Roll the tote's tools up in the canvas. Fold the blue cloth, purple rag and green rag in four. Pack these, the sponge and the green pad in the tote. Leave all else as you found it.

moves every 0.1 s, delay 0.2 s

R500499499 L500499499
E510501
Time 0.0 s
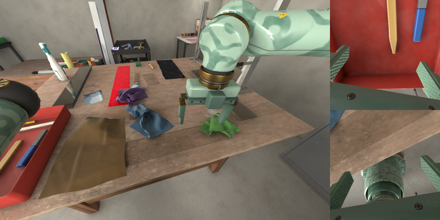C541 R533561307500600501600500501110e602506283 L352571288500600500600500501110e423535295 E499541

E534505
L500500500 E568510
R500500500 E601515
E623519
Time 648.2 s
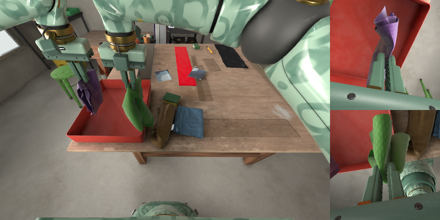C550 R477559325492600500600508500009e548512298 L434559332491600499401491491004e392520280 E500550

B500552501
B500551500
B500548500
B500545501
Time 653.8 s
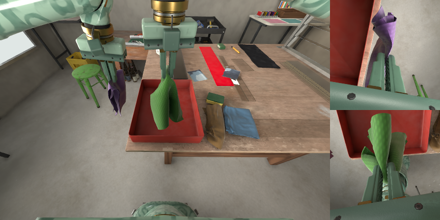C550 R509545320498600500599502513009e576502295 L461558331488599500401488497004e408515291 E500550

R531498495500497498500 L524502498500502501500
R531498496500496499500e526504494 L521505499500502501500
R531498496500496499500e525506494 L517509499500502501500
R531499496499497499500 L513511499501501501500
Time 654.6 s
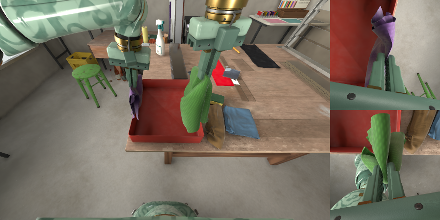C550 R535544317500600500597500523009e598504289 L476564330485599500401485501004e421516297 E500550

R531500497500497499500 L503519499
R530499497500497499500 L503519499500500502500
R530499497499496499500 L504519498
R530499497499496500500 L504519498500501502500
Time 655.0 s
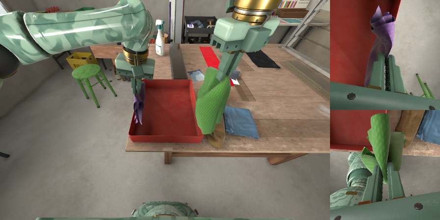C550 R548544316500600501596500528009e609506284 L478572330482598500402482501004e423520299 E500550

R525499498 L503515499
R518499498500498500500 L502511499500500501500
R509500498 L501505499
hold
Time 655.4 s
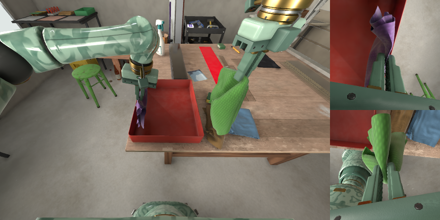C550 R559544315500600500595500532009e617508278 L480579330480598500402480502004e425525300 E500550

hold
hold
hold
hold
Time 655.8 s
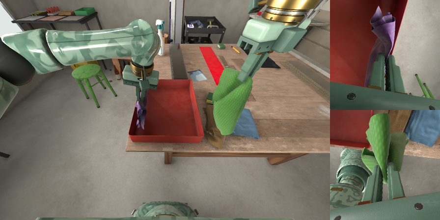C550 R560544315500600500594500533009e619509277 L480580330479598500402479501004e425525301 E500550

hold
hold
hold
R500499499
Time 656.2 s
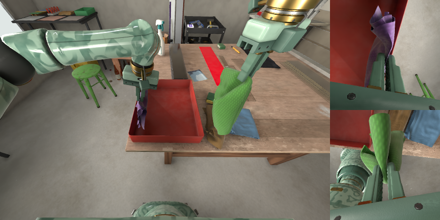C550 R560544315500600500594500533009e619509277 L480580330479598500402479501004e425525301 E500550

hold
hold
hold
hold
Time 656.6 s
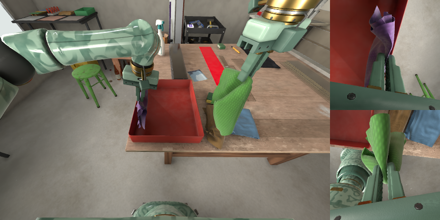C550 R560544315500600500594500533009e619509277 L480580330479598500402479501004e425525301 E500550

hold
hold
hold
hold
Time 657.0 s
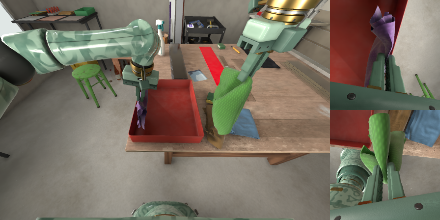C550 R560544315500600500594500533009e619509277 L480580330479598500402479501004e425525301 E500550

hold
hold
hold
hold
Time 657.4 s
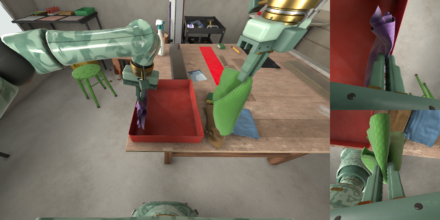C550 R560544315500600500594500533009e619509277 L480580330479598500402479501004e425525301 E500550

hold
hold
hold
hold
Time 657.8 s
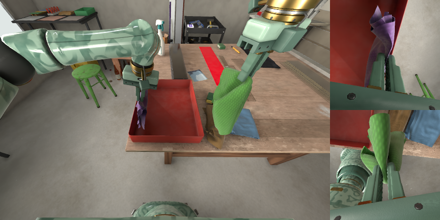C550 R560544315500600500594500533009e619509277 L480580330479598500402479501004e425525301 E500550

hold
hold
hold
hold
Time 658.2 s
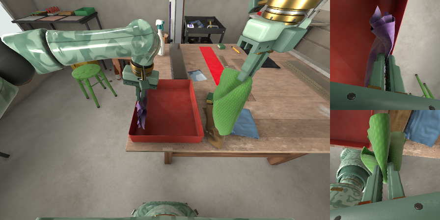C550 R560544315500600500594500533009e619509277 L480580330479598500402479501004e425525301 E500550

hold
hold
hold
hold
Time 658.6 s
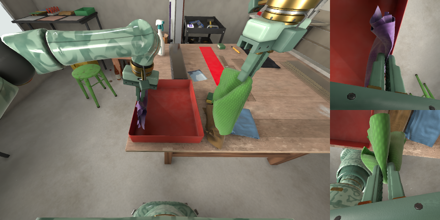C550 R560544315500600500594500533009e619509277 L480580330479598500402479501004e425525301 E500550

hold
L501503500500500501500
L502506500
L504510500501500502500
L505512499501500503500
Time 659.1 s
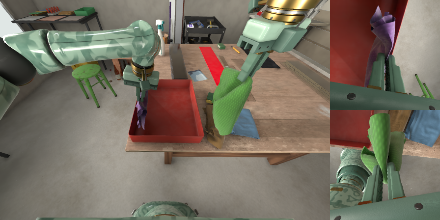C550 R560544315500600500594500533009e619509277 L480581330479598500402479501004e426526301 E500550

L508512499
L510511499500501502500
L512510499500501503500
L513508499500500503500
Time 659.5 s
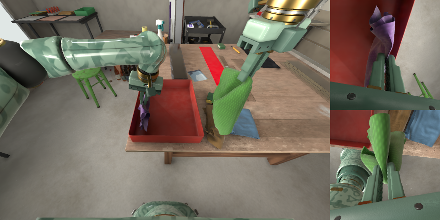C550 R560544315500600500594500533009e619509277 L483587330475597500403475501004e430529302 E500550

L514507500500500502500
L513507499500500502500
L513509499501500502500
L513509499501500502500
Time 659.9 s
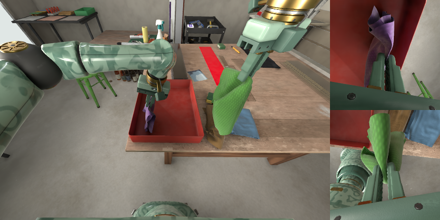C550 R560544315500600500594500533009e618509277 L488590330472596500404472501004e436530303 E500550

L512510499500500502500
L512510499500501502500
L511510499500501502500
L511510500500500503500
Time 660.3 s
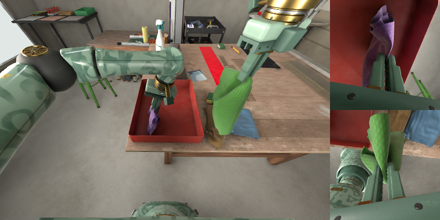C550 R560544315500600500594500533009e619509277 L494594330468595500405468501004e445533304 E500550

L511511499
L512510499501500502500
L509508499
L507506499500500501500
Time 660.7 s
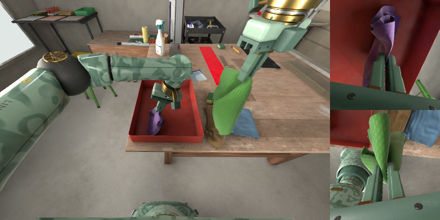C550 R560544315500600500594500533009e619509277 L499599330465594500406465501004e452535304 E500550

hold
hold
hold
hold
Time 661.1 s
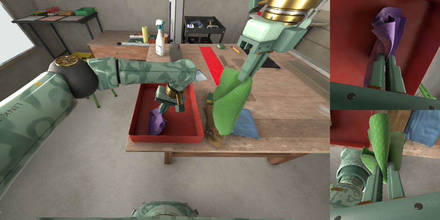C550 R560544315500600500594500533009e618509277 L501601329464593500407464501004e454537303 E500550

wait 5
L502501500
L505504500
L508507500500500499500
L510508500
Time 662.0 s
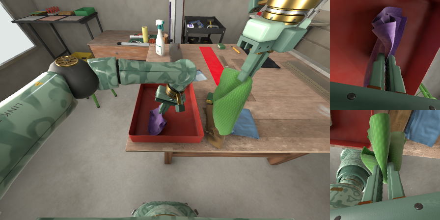C550 R560544315500600500594500533009e619509277 L501601330464593500407464501004e454537303 E500550

L510509499501501498500
L510509499501501498500
L511509500500500498500
L511509500500500498500
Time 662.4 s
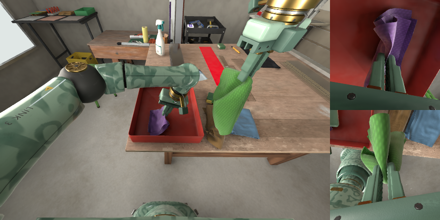C550 R560544315500600500594500533009e618509277 L505605330466594501406466501004e457540303 E500550

L510510500500500497500
L509511500500500497500
L508512500500500497500
L508511500501500496500
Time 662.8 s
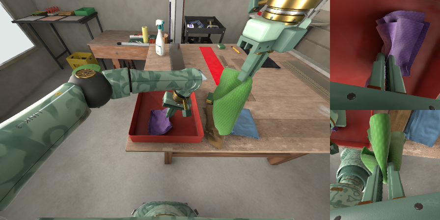C550 R560544315500600500594500533009e618509277 L509609330469595500405469501004e460543302 E500550

L508511499500500496500
L508511500500501496500
L508512500500501496500
L507512500500500497500
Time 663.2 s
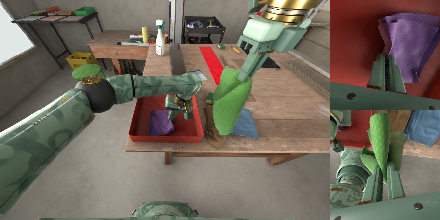C550 R560544315500600500594500533009e619509277 L513614330474597500403474501004e462548301 E500550

L506510499500500497500
L505506499
L502503499
L501501500500500499500
